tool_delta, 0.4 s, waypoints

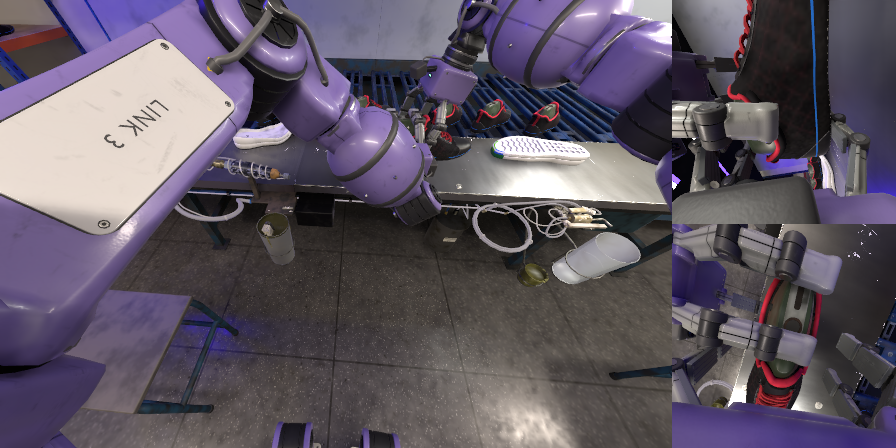R 203 305 542, -25 97 -1, -4 0 100, 128. L 159 300 545, 3 0 100, 0 100 0, 100. Camera 423, 0 77 64, 100 0 0

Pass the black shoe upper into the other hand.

R500499517500500500500 L500499499500500499490
